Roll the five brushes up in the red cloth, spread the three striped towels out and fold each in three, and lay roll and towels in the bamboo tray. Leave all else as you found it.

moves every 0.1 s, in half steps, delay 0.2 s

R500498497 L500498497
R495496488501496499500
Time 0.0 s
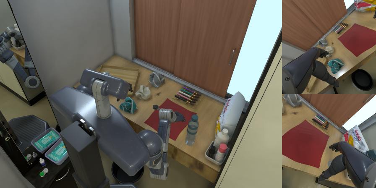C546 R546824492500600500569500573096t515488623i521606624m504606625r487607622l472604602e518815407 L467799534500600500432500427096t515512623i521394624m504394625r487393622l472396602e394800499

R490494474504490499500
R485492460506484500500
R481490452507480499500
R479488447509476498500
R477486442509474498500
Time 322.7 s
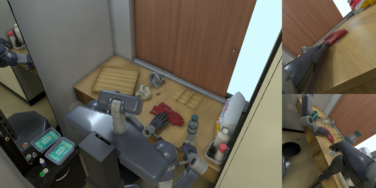C546 R556828436497598521489479597096t515488623i521605625m504606625r487607622l472604602e523837365 L530872522527588539449547428031t556396575i527355595m504346602r482354597l460377585e451800526

L505500509
L507500507
L505498509
L505498509
L507498510
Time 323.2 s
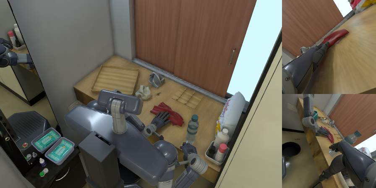C546 R556828436497598521489479597096t515488623i521605625m504606625r487607622l472604602e523837365 L532872525527588539449547428031t556396575i527355595m505347602r482355597l460377585e451799526

L508500509
L505500509
hold
L500498500
hold
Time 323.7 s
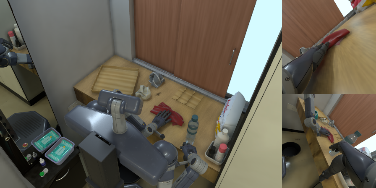C546 R556828436497598521489479597096t515488623i521605625m504606625r487607622l472604602e523837365 L533872527527588539449547428031t556396575i527355595m505346602r482355597l460377585e452798526

hold
Lm499500500
hold
L501500504
L505500509
L507498510m501500501
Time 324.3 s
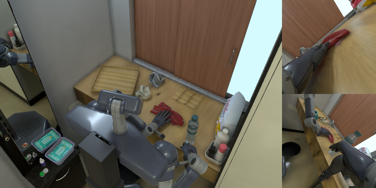C546 R556828436497598521489479597096t515488623i521605625m504606625r487607622l472604602e523837365 L534872528527588539449547428031t556396575i527355595m504346601r482355597l460377585e452798526

L507498510e507492502
L507500510
L507500510m500500499
L507500510m500501500
L507500510t499500500
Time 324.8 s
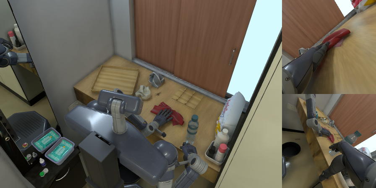C546 R556828436497598521489479597096t515488623i521605625m504606625r487607622l472604602e523837365 L536872531527588539449547428031t556396574i527355595m505346602r482355597l460377585e453797526

L505500509
L507498507m500499500
L507498510
L508498512t501500500
L507500510m500500499
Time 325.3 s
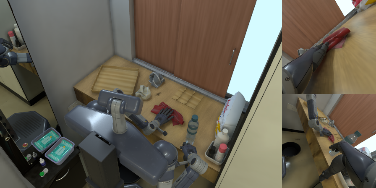C546 R556828436497598521489479597096t515488623i521605625m504606625r487607622l472604602e523837365 L538872534527588539449547428031t555396574i527355595m505346601r482355597l460377585e453797526

L505500509m500499498
L507500510e508494500
L507500510m500499498
hold
Lt500501501m500498497
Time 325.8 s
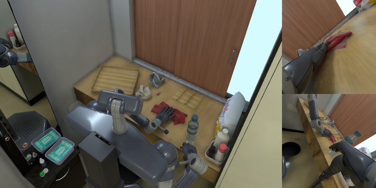C546 R556828436497598521489479597096t515488623i521605625m504606625r487607622l472604602e523837365 L540872537527588539450547428029t555396574i527355595m505348604r482355597l460377585e455796526

hold
Lm500497495
Lt500501502m500496495
Lm500496494
Lm500497496
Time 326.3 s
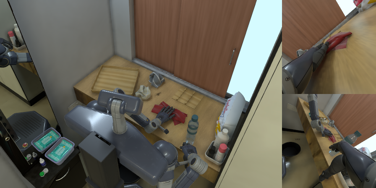C546 R556828436497598521489479597096t515488623i521605625m504606625r487607622l472604602e523837365 L540872537527588539450547428030t555396574i527355595m504348605r482355597l460377585e455796526

Lm500498498
hold
hold
Lm500499498
hold
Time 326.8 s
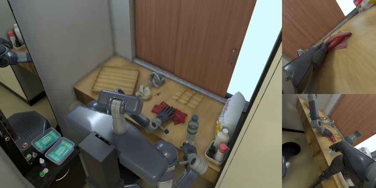C546 R556828436497598521489479597096t515488623i521605625m504606625r487607622l472604602e523837365 L540872537527588539450547428031t555396574i527355595m505346601r482355597l460377585e455796526

Lm500501500
Lm500501501
L499494501
L499488501
L500482500
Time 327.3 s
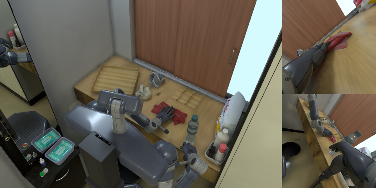C546 R556828436497598521489479597096t515488623i521605625m504606625r487607622l472604602e523837365 L540872537527588539449547428031t555396575i527355595m505346601r482355597l460377585e455796526

L499480499t500499499
L488478492
L474476483e484484509
L462482475t501500500e478488509
L453492469e473498506
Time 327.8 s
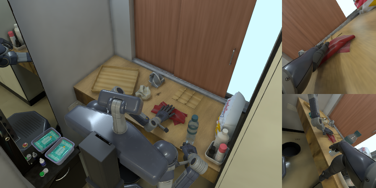C546 R556828436497598521489479597096t515488623i521605625m504606625r487607622l472604602e523837365 L539867536527588538449547428031t556396575i527355595m505346602r482355597l460377585e453794527

L448500466t499500500e471504504
L448502466t497499500e476504503
L458506471
L467512476t496499500
L481512485t501500500
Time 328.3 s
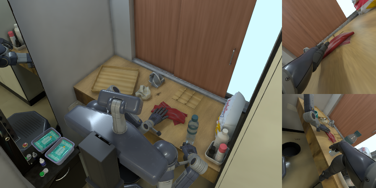C546 R556828436497598521489479597096t515488623i521605625m504606625r487607622l472604602e523837365 L525866527527588539450547428030t554396575i527355595m505346602r482355597l460377585e445793529

hold
L499500499
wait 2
L499504499
L499510499
L499512499
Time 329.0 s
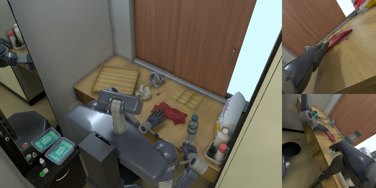C546 R556828436497598521489479597096t515488623i521605625m504606625r487607622l472604602e523837365 L523868525527588539449547428031t555396574i527355595m505346602r482355597l460377585e444795529

L499512499
L499512499
L499512499
L501508504
L505504509e507494502
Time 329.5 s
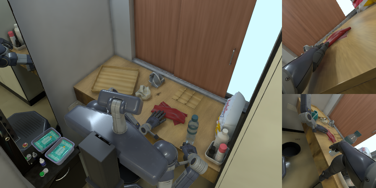C546 R556828436497598521489479597096t515488623i521605625m504606625r487607622l472604602e523837365 L523871525527588539449547428031t555396574i527355595m505346602r482355597l460377585e445798528

L507500510
L505498509
L507498507
L508498509
L508498509m500501501
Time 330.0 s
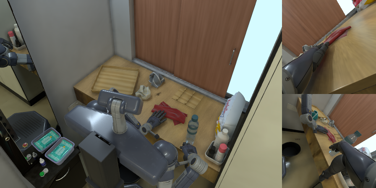C546 R556828436497598521489479597096t515488623i521605625m504606625r487607622l472604602e522837365 L524872527527588539450547428031t555396574i527355595m504346601r482355597l460377585e446797528

L507500510e493506498
L507500510e486512496
L505500509e486512496
L505498509e493506498
L507498510
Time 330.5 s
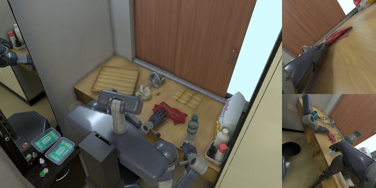C546 R556828436497598521489479597096t515488623i521605625m504606625r487607622l472604602e522837365 L527872530527588539449547428030t555396574i527355595m504347602r482355597l460377585e444798527

L507500510
L507498510
L505498509
L505498509
L507498510
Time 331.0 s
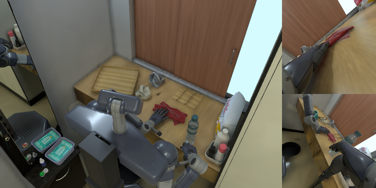C546 R556828436497598521489479597096t515488623i521605625m504606625r487607622l472604602e522837365 L529872533527588539449547428030t555396574i527355595m504347602r482355597l460377585e444798527

L507498510
L508500509
L508500509
L505500509m500499500
L505498509
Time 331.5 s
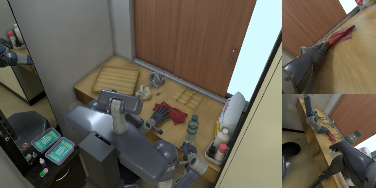C546 R556828436497598521489479597096t515488623i521605625m504606625r487607622l472604602e522837365 L531872536527588539449547428030t555396574i527355595m504347602r482355597l460377585e445798527

L508498509
L508498509e510494502
L507498510m500501500e510492502
L505500509
L503498506
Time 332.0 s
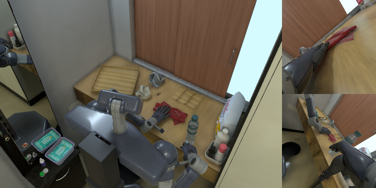C546 R556828436497598521489479597096t515488623i521605625m504606625r487607622l472604602e522837365 L533872539527588539449547428031t555396574i527355595m504346602r482355597l460377585e446797527

Lm500501500
Lm500499497
Lm500500499
L499502499m500500498
Lm500500497
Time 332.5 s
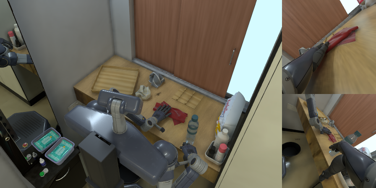C546 R556828436497598521489479597096t515488623i521605625m504606625r487607622l472604602e522837365 L534872540527588539450547428029t555396574i527355595m504349605r482355597l460377585e447797527

Lm500499496
Lm500496493
Lm500498498
hold
hold
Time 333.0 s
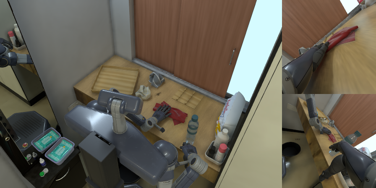C546 R556828436497598521489479597096t515488623i521605625m504606625r487607622l472604602e522837365 L534872540527588539449547428030t555396574i527355595m504348601r482355597l460377585e447797527

hold
hold
L503498503
L505498509
L507498510
L507498510
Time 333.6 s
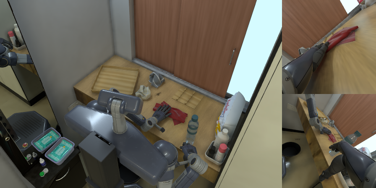C546 R556828436497598521489479597096t515488623i521605625m504606625r487607622l472604602e522837365 L535872541527588539449547428030t555396574i527355595m504347602r482355597l460377585e447797527

L507500510
L508500509
L508500509
L507500510
L507500510
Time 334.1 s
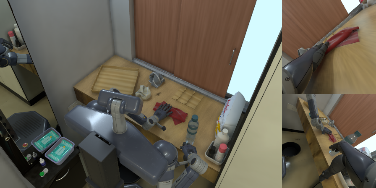C546 R556828436497598521489479597096t515488623i521605625m504606625r487607622l472604602e522837365 L537872543527588539450547428030t555396574i527355595m504347602r482355597l460377585e448797527

L507498510t501501501
L507498510e508496500
L507500510e511494501
L508500509
L508500509
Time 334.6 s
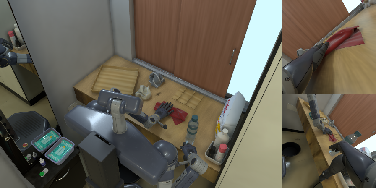C546 R556828436497598521489479597096t515488623i521605625m504606625r487607622l472604602e522837365 L539872547527588539450547427030t555396574i527355595m504347602r482355597l460377585e450796527

L507498510
L507498510
L507498510
L507500510
L507500510
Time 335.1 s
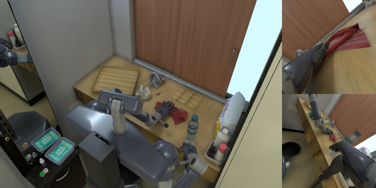C546 R556828436497598521489479597096t515488623i521605625m504606625r487607622l472604602e522837365 L541872550527588538449547428030t556396575i527355595m504347602r482355597l460377585e451796527

L505500509
L507500507
L508500509
hold
hold
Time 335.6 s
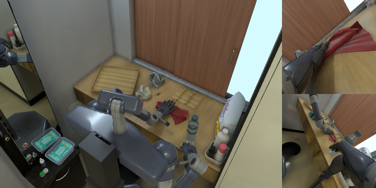C546 R556828436497598521489479597096t515488623i521605625m504606625r487607622l472604602e522837365 L543872552527588539450547428030t556396574i527355595m504347602r482355597l460377585e452796527

hold
hold
hold
hold
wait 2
Lt500501500
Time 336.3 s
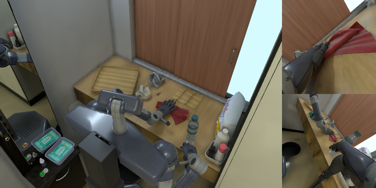C546 R556828436497598521489479597096t515488623i521605625m504606625r487607622l472604602e522837365 L544872553527588538450547428030t556396574i527355595m504347602r482355597l460377585e452796527

hold
hold
hold
Lt499500500
L500498500t501500501
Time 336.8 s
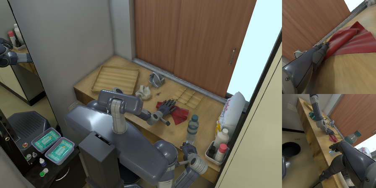C546 R556828436497598521489479597096t515488623i521605625m504606625r487607622l472604602e522837365 L544872553527588538450547428031t555396574i527355595m504347602r482355597l460377585e452796527

L500492500e503490503
L499484499t500500501e504488504
L499478499t499500500e500486506
L496476498e495486507
L489474485e490486507
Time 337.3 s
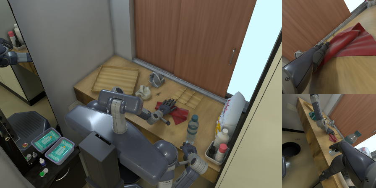C546 R556828436497598521489479597096t515488623i521605625m504606625r487607622l472604602e522837365 L544870553527588538449547428031t555396575i527355595m504347602r482355597l460377585e453794527

L483472467t501500500e487488506
L481480452500494500500e496498501
L483492445500488500500e510514493
L486498440500484500500e519522488
L486500443500484500500e523526484
